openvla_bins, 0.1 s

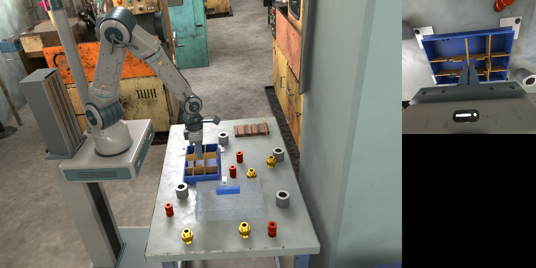R -5 77 1290, 15 84 51, -3 52 -85, 2. Base. Camera 796, -11 -85 -52

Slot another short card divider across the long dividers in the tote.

129 130 129 129 127 129 0 128 128 128
